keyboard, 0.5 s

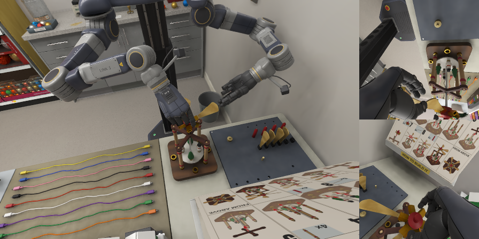R -13 442 385, 25 96 13, 46 0 -89, 32, tips 15 14 124, 15 80 125, 6 43 74, -10 41 66, -21 39 60. L 124 464 475, -84 10 -54, 21 -85 -49, 11, tips 15 -34 124, 23 -60 125, 7 -60 125, -10 -40 66, -21 -39 59. Base. Camera 708, -7 76 65, 100 9 0

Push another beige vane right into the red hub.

R> a1 r2 w1 i1 e19 x1 L> d61 f3 s2 i2 e8 l17 x8 thumb 0 4 2 index 0 -1 2 middle 0 -2 2 ring 0 1 1 little 0 0 1
